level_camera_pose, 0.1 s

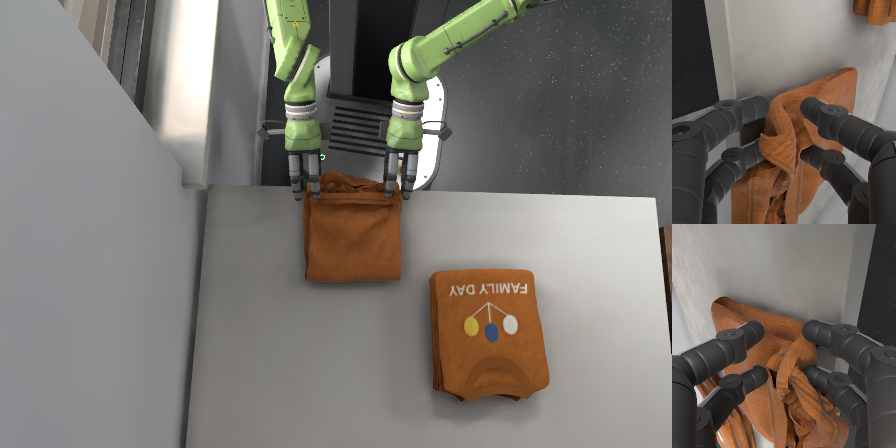R -57 1165 369, 6 64 -76, 2 76 65, 25, tips 19 -21 146, 18 21 146, -18 21 146, -18 -21 146. L 123 1165 371, -8 64 -76, -1 -77 -64, 21, tips 19 18 147, 18 -18 147, -18 -18 147, -18 19 147. Base. Camera 1203, 0 97 25, 100 0 0
R486791342506564424502576565025t500500500i500500500m500500500r500500500 L531791343492564424499423436021t500500500i500500500m500500500r500500500 B500500500

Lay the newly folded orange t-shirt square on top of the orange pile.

R486792343506564424502576565017t500505500i500496500m500496500r500504500 L531791343492564424499423436013t500495499i500508498m500505498r500492498
